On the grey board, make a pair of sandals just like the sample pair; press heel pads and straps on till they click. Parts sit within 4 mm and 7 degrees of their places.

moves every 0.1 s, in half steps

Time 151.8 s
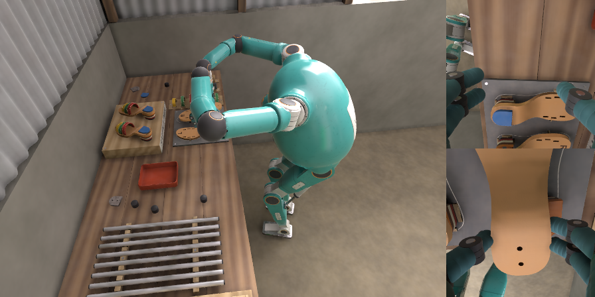C545 R469717553510599502493499600053t500465645i512534647m488535646e509658613 L467689483500600500400500494073t500546645i512456646m488456646e479632409

R477508537
R486510520500500500500
R496510507
R500510500
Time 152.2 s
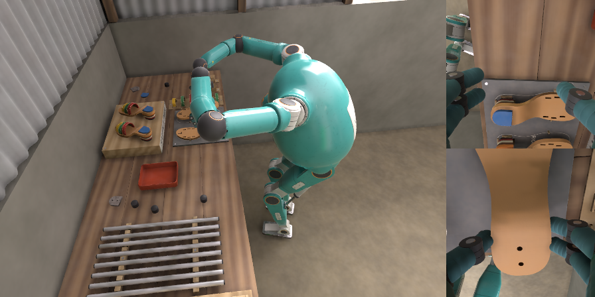C545 R466719559511599501493499600053t500465645i512534647m488535646e510659614 L467689483500600500400500494073t500546645i512456646m488456646e479632409

R501512498502500501500
R500512500
R500506500
hold
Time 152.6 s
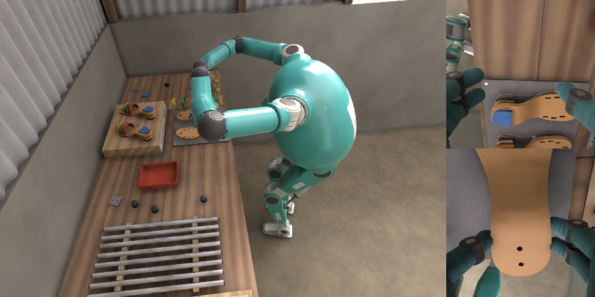C545 R465721559511599502493499600053t500465645i512534647m488535646e510660614 L467689483500600500400500494073t500546645i512456646m488456646e479632409

hold
R502510501
R502518501
R502520501e500504500
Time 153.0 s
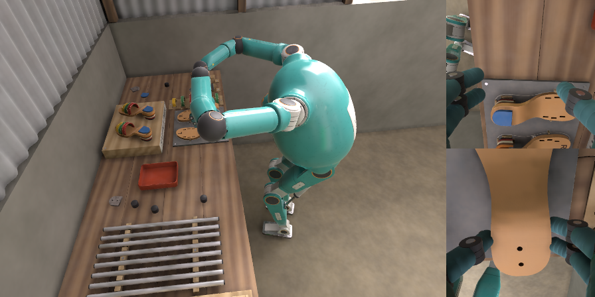C545 R466723559511599502493498600052t500465645i512534647m488535646e510661614 L467689483500600500400500494073t500546645i512456646m488456646e479632409

R500514500
hold
hold
hold
Rt500518496i500485497m500485498
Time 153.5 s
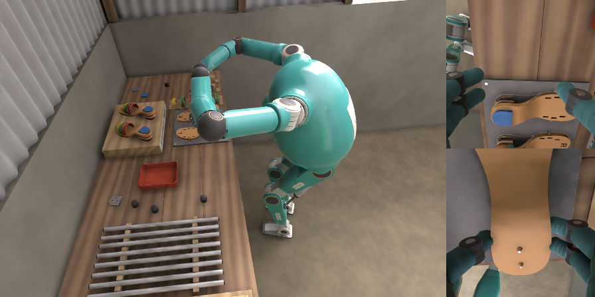C545 R466724559510599502493499600053t500465645i512534647m488535646e510661614 L467689483500600500400500494073t500546645i512456646m488456646e479632409

R500502500t500501500i500499500m500499500
Rt500499500i500501500m500501500
Rt500498500i500503500m500502500
R500500500t500497500i500503500m500503500
R500492500t500492500i500508500m500508500
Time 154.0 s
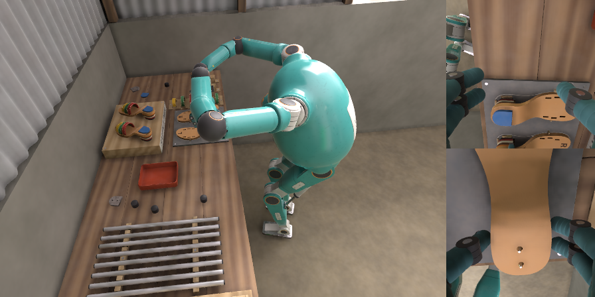C545 R466724559511599502493499600060t500461645i512538647m488539646e510661614 L467689483500600500400500494073t500546645i512456646m488456647e479632409

R500464500t500486500i500512500m500513500
R500432500t500490500m500509500
R500412500
R500410500
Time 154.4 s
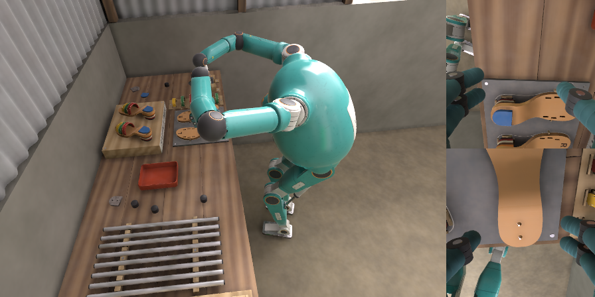C545 R466709559510599502493499600081t500450645i512548647m488549646e510655614 L467689483500600500400500494073t500546645i512456646m488456647e479632409

R500420500
R500438500
R500464500
hold
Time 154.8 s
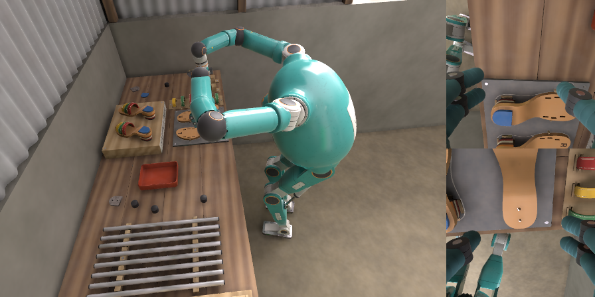C545 R466698559510599502493499600081t500450645i512549647m488549646e510649613 L467689483500600500400500494073t500546645i512456646m488456646e479632409

hold
hold
B503500503
B512499510
B525498519
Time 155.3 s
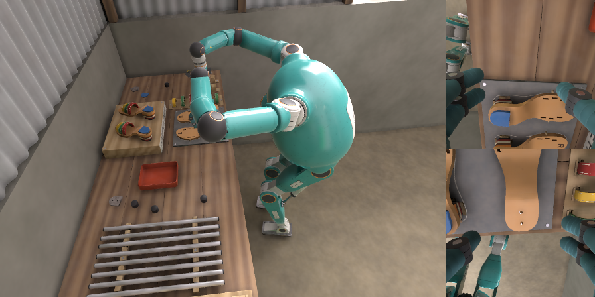C545 R462698557510599503491498600081t500450645i512549647m488549646e507649613 L465689482500600500400500492073t500546645i512456646m488456647e478632409

B537498529
B547498537
B555497544
B560497548
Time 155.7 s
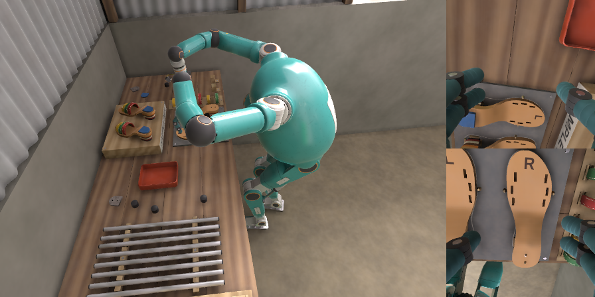C545 R435698549510599504479498598081t500450645i512549647m488549646e477649610 L447689475500600500402500480073t500546645i512456646m488456647e471632404

B563498550
B562498549
B558498546
B551498541
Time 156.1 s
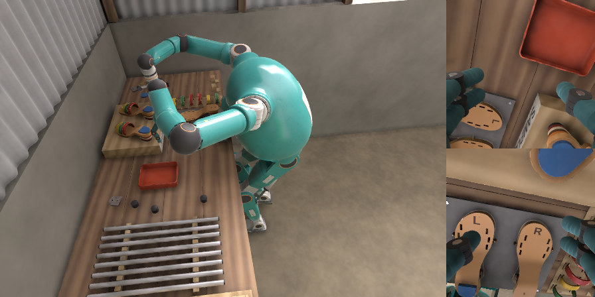C545 R404699535510599505465499594081t500450645i512549647m488549646e436649601 L426689463500600500406500466073t500546645i512456646m488456647e460632397

B542498534
B531498526
B519499516
hold
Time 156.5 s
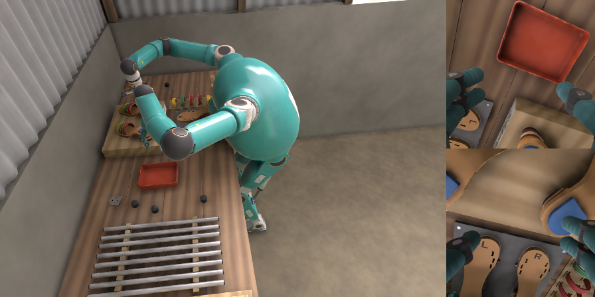C545 R390699527509599506459499591081t500450645i512549647m488549646e414649594 L418689457501600500408500460073t500546645i512456646m488456647e456632392

hold
hold
hold
hold
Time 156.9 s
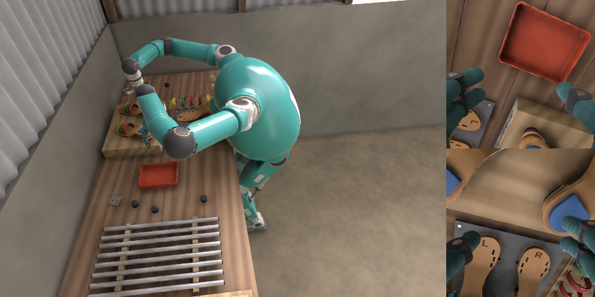C545 R392698527509599506459499591081t500450645i512549647m488549646e415649594 L419689457500600500408500460073t500546645i512456646m488456647e456632392

hold
hold
hold
Rt500498501i500502500m500502501
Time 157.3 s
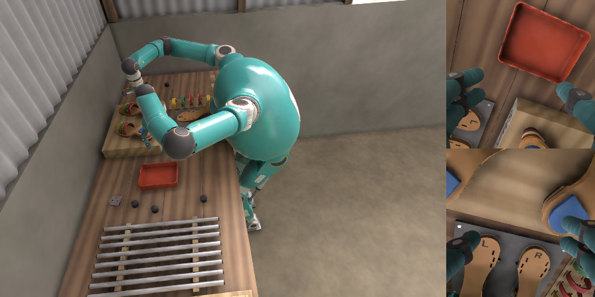C545 R391698527509599506459499591081t500450645i512549647m488549646e414649594 L419689457500600500408500460073t500546645i512456646m488456647e456632392

Rt500491502i500509501m500508501
Rt500483502i500516501m500517501
Rt500480500i500519500m500516500
Rt500482498i500516499m500517499
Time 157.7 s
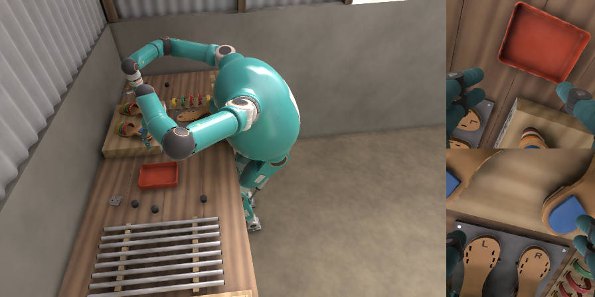C545 R391698527509599506459499591117t500431647i512566648m488565648e414649594 L419689457500600500408500460073t500546645i512456646m488456647e456632392

Rt500492499i500511499
Rt500496499
hold
Rt500501500i500499500m500499500
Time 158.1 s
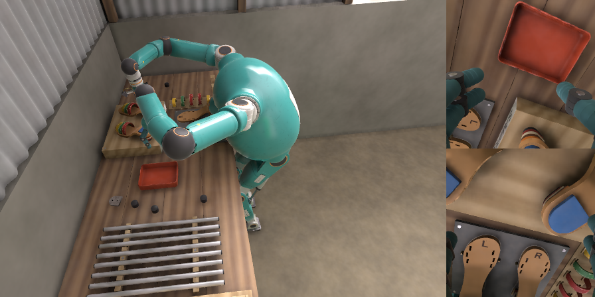C545 R391698527509599506459499591126t500425645i512575647m488574647e414649594 L419689457500600500408500460073t500546645i512456646m488456647e456632392

R495500513502516501500t500510500i500490500m500491500
R487502534502538504500t500512500i500488500m500488500
R482502556504562505500t500511499i500490499m500489499
R477502572506582506500t500508499i500490499m500489499
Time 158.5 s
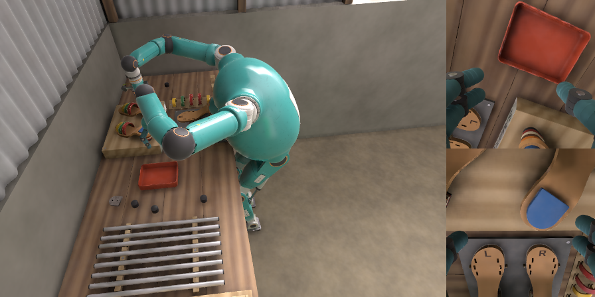C545 R388699536508600505493495600106t500438645i512562647m488561647e416648599 L419689457500600500408500460073t500546645i512456646m488456646e456632392

R473502579505594507500t500506500i500490500m500489500
R472502581505596507500t500506500i500488500m500487500
R471502583506594506500t500506500i500488500m500489500
R471500583504594505500t500507500i500496500m500495500
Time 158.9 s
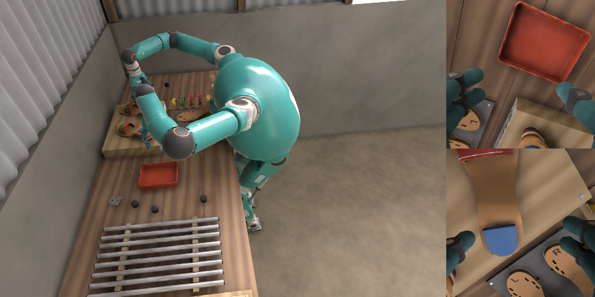C545 R382699554507600504560493579085t500445645i512548647m488547646e422647611 L419689457500600500408500460073t500546645i512456646m488456647e456632392

R472502581503596506500t500507500i500495500m500496500e529486542
R472502581503596506500t500508500
R472502581504594505500t500501500i500495500m500495500
R471504583502594504500t500513500i500485499m500486499
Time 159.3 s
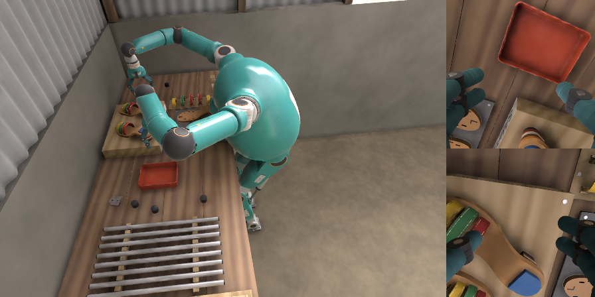C545 R375700572505600502598495519075t500451646i512544647m488543646e429645620 L419689457500600500408500460073t500546645i512456646m488456647e456632392

R471506580502594504500t500501500i500499500m500499500
R472508581502596504500t500511500i500493500m500494500
R472510581502594504500t500497500i500507501m500507501
R471514583502594504500i500505500
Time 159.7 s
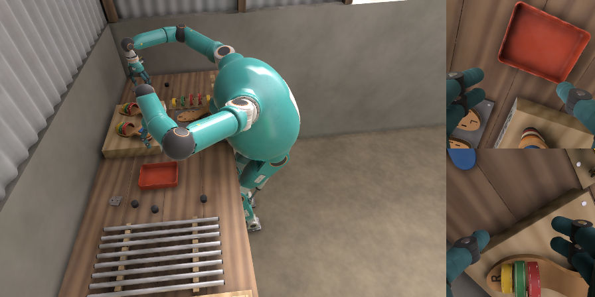C545 R369701590503600501586498450065t500458646i512540647m488540647e433646625 L419689457500600500408500460073t500546645i512456646m488456647e456632392

R470518582502596504500m500506500
R472524581501596503500
R472534578500594504500e505508507
R472546578500592504500e502510504
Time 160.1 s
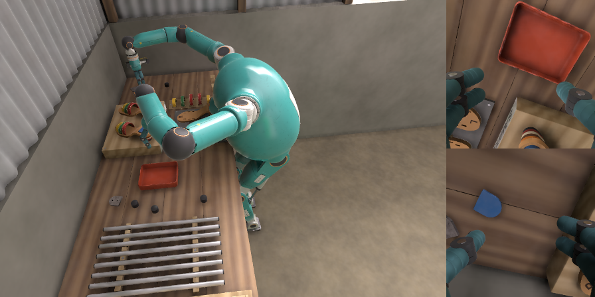C545 R363708607501600500531499405072t500455646i512544647m488544647e435648628 L419689457500600500408500460073t500546645i512456646m488456646e456632392

R476560571499582502500
R480578560499570502500
R484580544501550503500
R490564526502530501500
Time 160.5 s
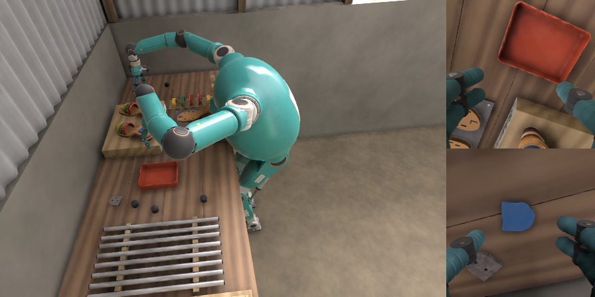C545 R358724619500600499485499401073t500455646i512544647m488544647e433654627 L419689457500600500408500460073t500546645i512456646m488456647e456632392

R495540513500516500500
hold
R500502500
hold
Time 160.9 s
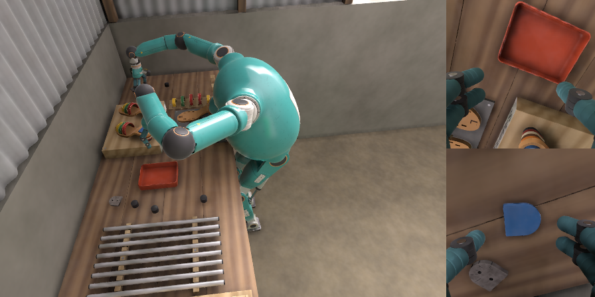C545 R358727620500600499480499402073t500455646i512544647m488544647e432657626 L419689457500600500408500460073t500546645i512456646m488456647e456632392

Ri500499500m500499500
R500510500502500501500t500505494i500495494m500495494
R501526498504502500500
R502540497505502498500t500505493i500496493m500496493
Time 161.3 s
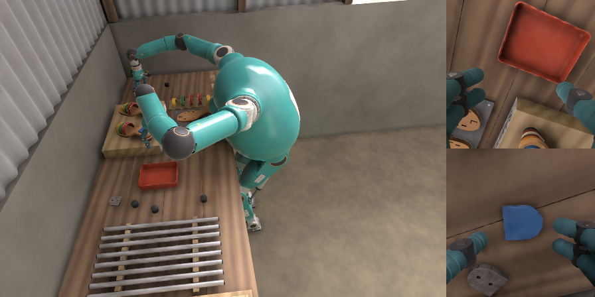C545 R358731620500600501480501402063t500459641i512539642m488539642e432658626 L419689457500600500408500460073t500546645i512456646m488456646e456632392

R500548496503502499500t500504493i500496493m500496493
R499544497i500496493m500496493
R500534500t500502496i500496493m500495493
R500522500t500502497i500496494m500496494
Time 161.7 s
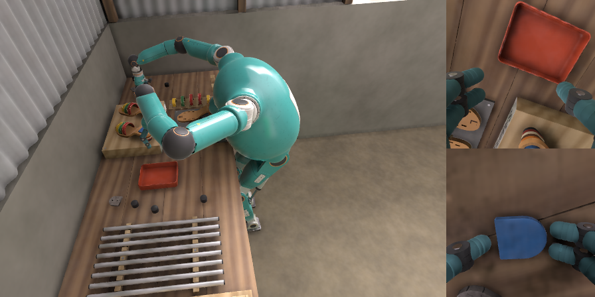C545 R358739620500600502479502402053t500463634i512534633m488533633e431662625 L419689457500600500408500460073t500546645i512456646m488456647e456632392

R500514500i500495497m500495497
R501512498t500503497i500495498m500495498
Rt500504497i500496499
Rt500505498i500494500m500495500
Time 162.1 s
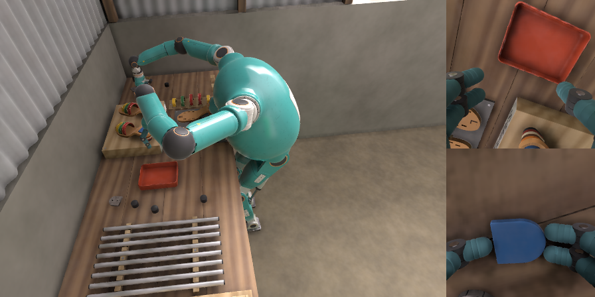C545 R358741620500600502479502402045t500466630i512528630m488528630e431663625 L419689457500600500408500460073t500546645i512456646m488456647e456632392

R499504497500500500500t500505499i500495500m500495500
Rt500499501m500495500
Rt500501501i500499500m500499500
Rt500505499i500498499m500498499
Rt500509498i500496498m500496498
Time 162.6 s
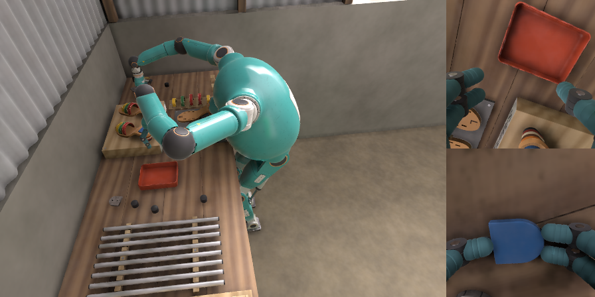C545 R358741619500600502479502402042t500467630i512526630m488526630e431663624 L419689457500600500408500460073t500546645i512456646m488456646e456632392

R502488501t500508498
R502466501t500507497i500495498m500495498
R500438500
R500420500
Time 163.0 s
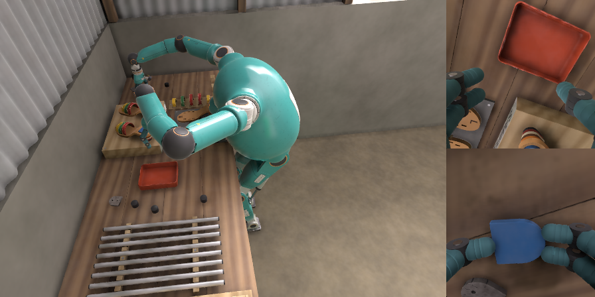C545 R358734620500600502479502402041t500468630i512526630m488526630e432659626 L419689457500600500408500460073t500546645i512456646m488456647e456632392

R501416498
R500418500
R500430500
R500444500
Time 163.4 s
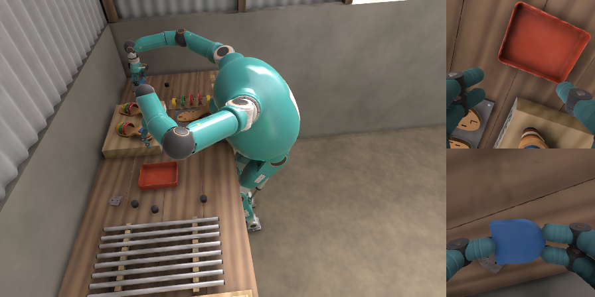C545 R358716619500600502479502402041t500468629i512526630m488526630e433652627 L419689457500600500408500460073t500546645i512456646m488456646e456632392

R500466500
R500486500
hold
hold
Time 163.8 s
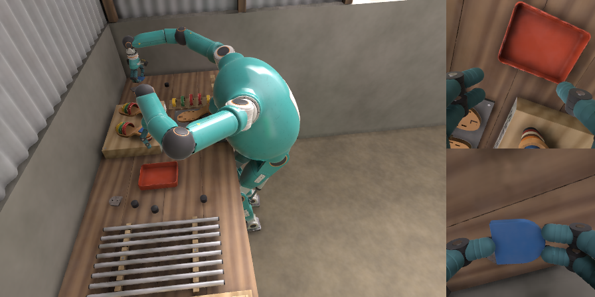C545 R358712619500600502479502402041t500468629i512526630m488526630e433650627 L419689457500600500408500460073t500546645i512456646m488456647e456632392

B499500498
B493502489
B483506474
B473510458
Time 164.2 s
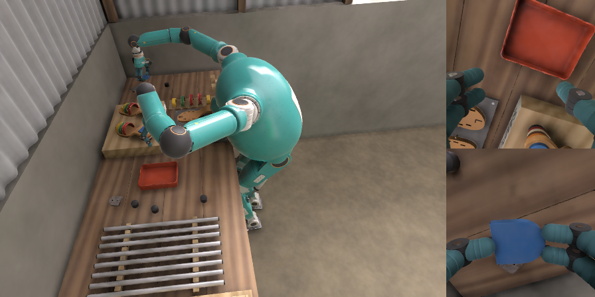C545 R368712626501600502474502404041t500468629i512526630m488526630e441650629 L420689461501600500406501465073t500546645i512456646m488456647e455632393

B464513445
B459515437
B458515434
B461514437
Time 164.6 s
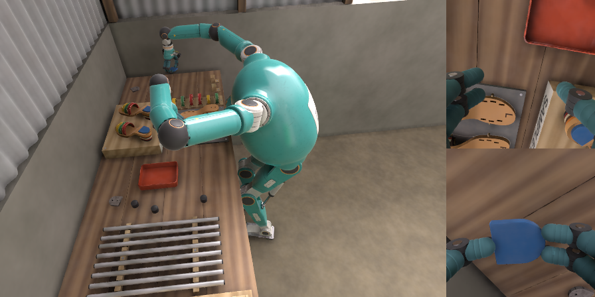C545 R411712647500600502456502410041t500468629i512526630m488526630e480650635 L431689475500600500401500483073t500546645i512456646m488456647e451632401

B466513445
B473510457
B483506473
B494502489
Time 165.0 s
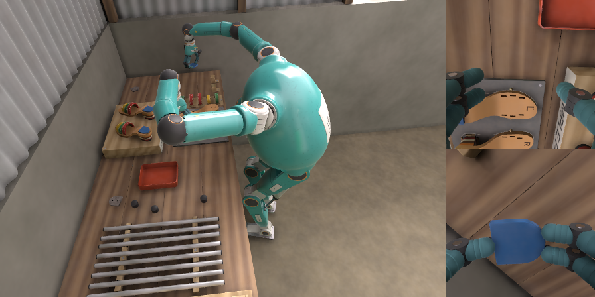C545 R438711655500600502446502416041t500468629i512526630m488526630e510650635 L438689481500600500400500495073t500546645i512456646m488456647e449632407

hold
hold
hold
hold
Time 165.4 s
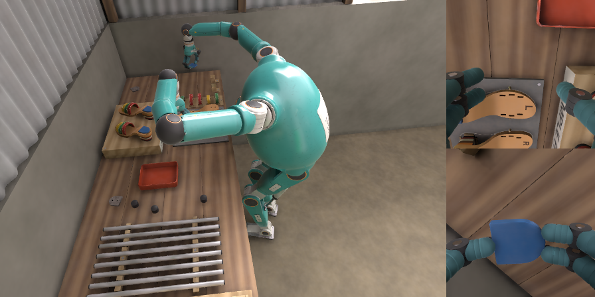C545 R436712655501600502446502416041t500468629i512526630m488526630e509650635 L437689482500600500400500494073t500546645i512456646m488456647e448632408

hold
hold
R500500496500496500500 L498500495
R512500467500480500500 L499500469
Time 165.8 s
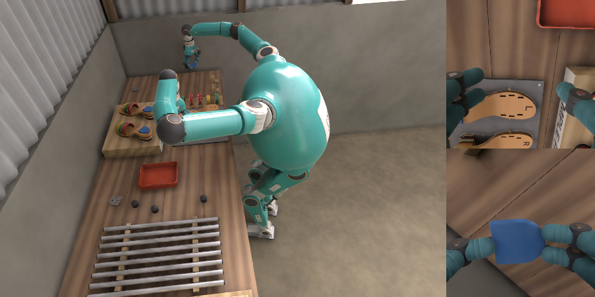C545 R437712654501600502449502414041t500468629i512526630m488526630e510650636 L437689480500600500400500495073t500546645i512456646m488456647e449632407

R523500435500462500500 L497500441
R533500406498444499500 L495500412
R537502386499432497500 L494500398
R541502376499426497500 L494500414
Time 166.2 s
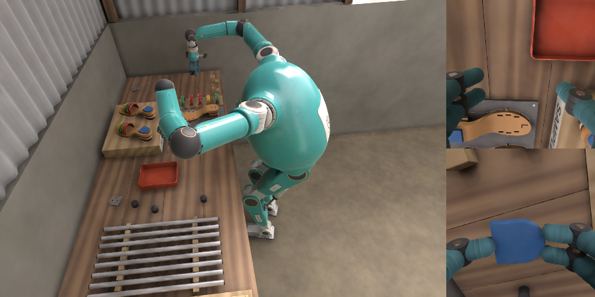C545 R444712632501600503491503400041t500468629i512526630m488526630e518648639 L435689461500600500400500494073t500546645i512456646m488456647e460633393

R542502374497424498500 L497500441
R541504379497424498500 L498500471
R540504378497426498500
R540504378498426496500e482496495 L500500500500500500500
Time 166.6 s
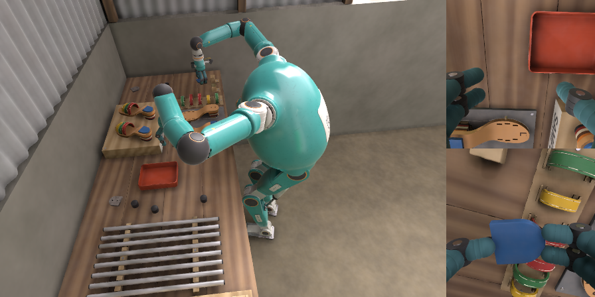C545 R454713605500600501546501411041t500468629i512526630m488526630e521647639 L435689456500600500400500495073t500546645i512456646m488456647e466634388

R541502376499424497500e471498490
R541502376498424499500e461506487
R540502378497426498500e447508479
R540502378497426498500
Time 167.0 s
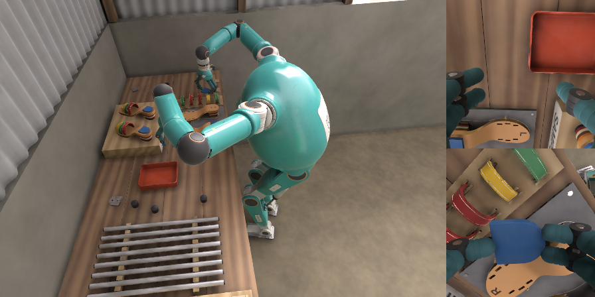C545 R463713578501600501587500450041t500468629i512526630m488526630e512648636 L435689456500600500400500495073t500546645i512456646m488456647e466634388

R539504379497428498500
R536516385498430499500
R533526397498436499500t500508497i500493498m500492498
R526534423498454499500
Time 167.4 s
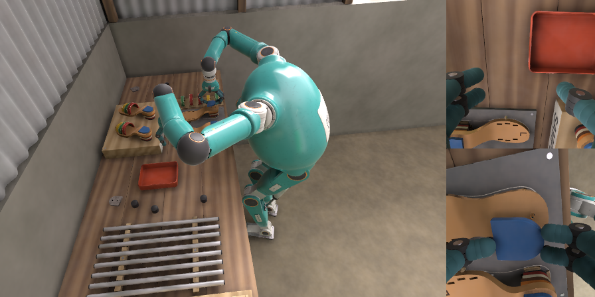C545 R471717554501600501600499499040t500469629i512526630m488525630e495653627 L435689456500600500400500495073t500546645i512456646m488456647e466634388

R516534452498472499500e463522472
R508522477498486499500e483510486
hold
R500502500
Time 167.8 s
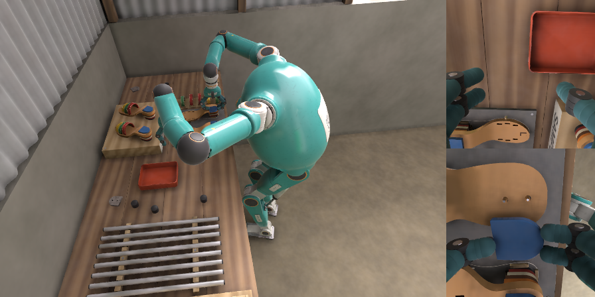C545 R472721550501600500600499508040t500468630i512525630m488525630e490656623 L435689456500600500400500495073t500546645i512456646m488456647e466634388

hold
hold
hold
R498496520500498500500
R497492537499494502500
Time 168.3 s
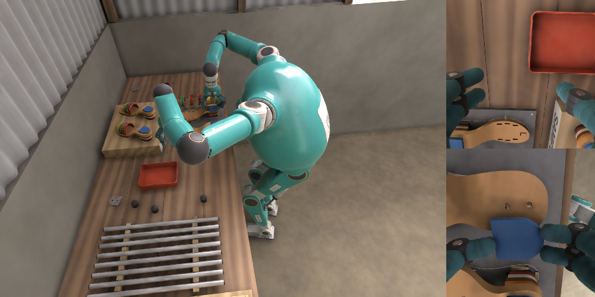C545 R472720553501600500600499509040t500468630i512525630m488525630e491655624 L435689456500600500400500495073t500546645i512456646m488456647e466634388

R498498540499492502500
R499506534500494500500
R500510521
R500510509
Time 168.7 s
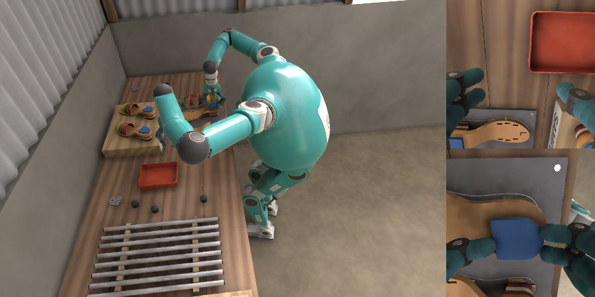C545 R472722559501600500599499512040t500468630i512525630m488525630e498655629 L435689456500600500400500495073t500546645i512456646m488456647e466634388

R499512502
R500514500
R500510500
R502506501
